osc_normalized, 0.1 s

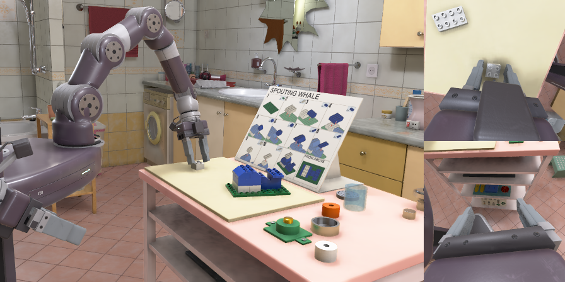R 274 -212 93, 42 70 -58, 87 -49 5, 94. L 303 489 43, 30 -25 -92, -64 -77 0, 47. Base. Camera 692 -800 391, -25 94 -21, 96 26 2

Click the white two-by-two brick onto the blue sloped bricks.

[0.000, 0.000, 0.000, 0.000, 0.000, 0.000, -1.00, 0.002, 0.000, -0.015, 0.000, 0.000, 0.000, -0.01, 0.000, 0.000, 0.000]
